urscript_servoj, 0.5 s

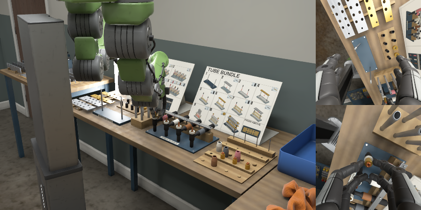R joints -53 32 13 61 130 134 140, 403 234 953, 0 0 -100, 73 68 0, 18, tips 18 -16 147, 18 18 147, -18 9 144, -18 -8 144. L joints 61 -6 82 39 113 156 -132, 301 589 1068, 0 0 -100, 100 -9 0, 126, tips 18 74 147, 18 -74 147, -18 -74 147, -18 74 147. Torso joints 807. Base. Camera -263 -995 1529, 44 82 -35, 88 -48 0
servoj([-0.9293, 0.5574, 0.2212, 1.0709, 2.2695, 2.3424, 2.4498]) # right
rq_move(219) # right
set_thumb([0.018, -0.016, 0.147]) # right
set_index([0.018, 0.018, 0.147]) # right
set_middle([-0.018, 0.009, 0.144]) # right
set_ring([-0.018, -0.008, 0.144]) # right
servoj([1.0563, -0.0984, 1.4308, 0.6890, 1.9785, 2.7149, -2.3085]) # left
rq_move(0) # left
set_thumb([0.018, 0.074, 0.147]) # left
set_index([0.018, -0.074, 0.147]) # left
set_middle([-0.018, -0.074, 0.147]) # left
set_ring([-0.018, 0.074, 0.147]) # left
set_torso([0.807])
set_base([0.000, 0.000, 0.0000])

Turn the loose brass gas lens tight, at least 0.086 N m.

servoj([-0.9289, 0.5615, 0.2236, 1.0602, 2.2744, 2.3360, 2.3953]) # right
rq_move(208) # right
set_thumb([0.019, -0.020, 0.147]) # right
set_index([0.018, 0.020, 0.147]) # right
set_middle([-0.018, 0.019, 0.147]) # right
set_ring([-0.018, -0.019, 0.146]) # right
set_base([0.000, 0.000, -0.0004])
